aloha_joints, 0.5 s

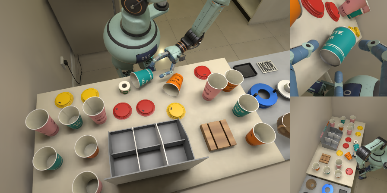R joints -38 50 137 -56 67 -105, 198 -44 77, -1 -94 -33, -88 -15 45, 82, tips 0 -49 147, 42 24 147, -43 25 147. Torso joints 280. Base. Camera 637 -426 823, -39 28 -88, 58 82 0
[-0.668, 0.866, 2.384, -0.978, 1.173, -1.826, 0.58, 0.000, -0.049, 0.147, 0.042, 0.024, 0.147, -0.043, 0.025, 0.147, 0.280, 0.000, 0.000, 0.000]

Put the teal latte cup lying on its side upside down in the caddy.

[-0.692, 0.939, 2.352, -0.958, 1.189, -1.818, 0.58, 0.000, -0.049, 0.147, 0.042, 0.024, 0.147, -0.043, 0.025, 0.147, 0.280, 0.000, 0.000, 0.000]
